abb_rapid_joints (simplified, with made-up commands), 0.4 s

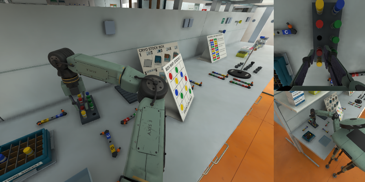R joints 40 105 -76 94 -73 102 49, 726 86 70, 0 0 -100, 15 -99 0, 28. Torso joints 606. Base. Camera 238 -32 453, 76 -29 -57, -36 -93 0
MoveAbsJ [39.7,105.4,-75.9,94.0,-73.0,102.3,49.2], v10, fine, tool0;
g_MoveTo 27.5;
Set_torso [605.9];
Set_base [0.0,0.0,0.0];

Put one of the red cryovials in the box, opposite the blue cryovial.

MoveAbsJ [40.1,105.6,-76.3,94.7,-73.2,101.6,49.4], v10, fine, tool0;
g_MoveTo 11.5;
Set_base [-0.1,0.1,0.0];
